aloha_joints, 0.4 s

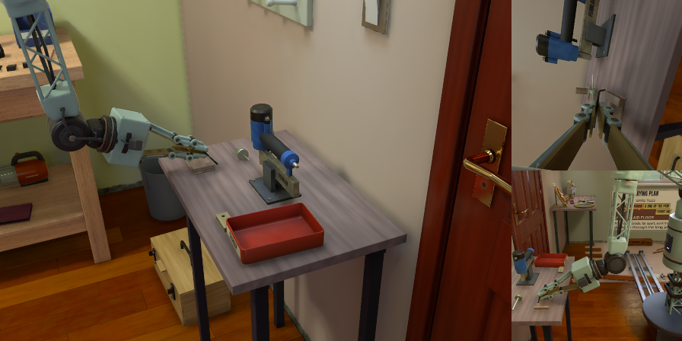R joints -44 67 106 41 -60 -96, 853 538 50, 91 10 -41, -41 -5 -91, 6. Torso joints 164. Base. Camera 538 -681 672, 32 81 -48, 92 -38 -3
[-0.774, 1.162, 1.845, 0.710, -1.042, -1.668, 0.03, 0.164, 0.000, 0.000, 0.000]

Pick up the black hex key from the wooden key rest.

[-0.775, 1.152, 1.854, 0.711, -1.046, -1.668, 0.00, 0.164, 0.000, 0.000, 0.000]
